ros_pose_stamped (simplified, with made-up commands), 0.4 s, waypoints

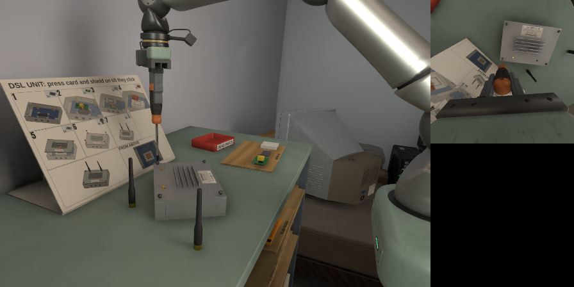R 669 46 225, 0 0 -100, -76 65 0, 31. Base. Camera 228 651 322, 39 -88 -28, -91 -42 4
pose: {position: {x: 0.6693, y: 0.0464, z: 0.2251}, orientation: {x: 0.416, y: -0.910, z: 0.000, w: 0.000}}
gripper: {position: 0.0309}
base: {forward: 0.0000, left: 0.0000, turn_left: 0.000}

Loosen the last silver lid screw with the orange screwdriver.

pose: {position: {x: 0.6692, y: 0.0466, z: 0.2155}, orientation: {x: 0.598, y: -0.801, z: 0.001, w: 0.000}}
gripper: {position: 0.0219}
